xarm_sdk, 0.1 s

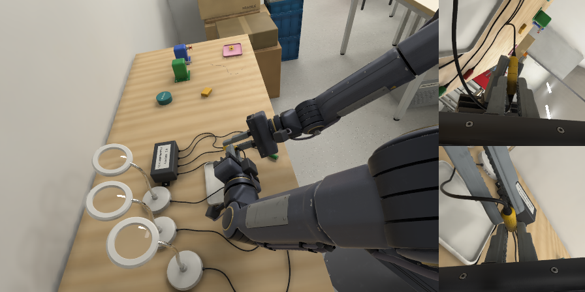R 505 334 75, 56 77 -29, 54 -8 84, 12. L 467 349 95, 81 -54 -23, 46 34 82, 12. Camera 128 578 576, 59 -33 -74, -62 -77 -15
right.set_servo_cartesian([504.6, 333.8, 75.1, 109.3, -27.6, 134.8])
right.set_gripper_position(96)
left.set_servo_cartesian([466.9, 349.1, 94.9, 105.7, 31.6, 64.8])
left.set_gripper_position(96)

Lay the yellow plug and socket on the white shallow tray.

right.set_servo_cartesian([506.1, 332.7, 73.2, 109.9, -27.6, 134.1])
right.set_gripper_position(251)
left.set_servo_cartesian([466.1, 349.1, 96.0, 105.4, 31.7, 64.5])
left.set_gripper_position(2)
